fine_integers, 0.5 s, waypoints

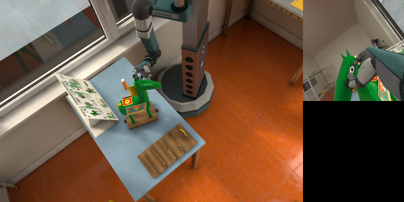R 21 539 1067, -58 82 -5, 76 55 35, 18, tips 16 21 107, 18 63 108, 6 44 68. Base. Camera -427 1083 2108, 30 -38 -88, -91 -39 -14
2114,53902,106718,-5102,-16393,-9961,1779,1648,2061,10654,1767,6326,10846,619,4354,6848,0,0,0

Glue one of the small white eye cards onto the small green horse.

1870,54316,106690,-5117,-16394,-9973,1422,1552,2216,10588,1828,5946,10690,620,4372,6827,5,0,4
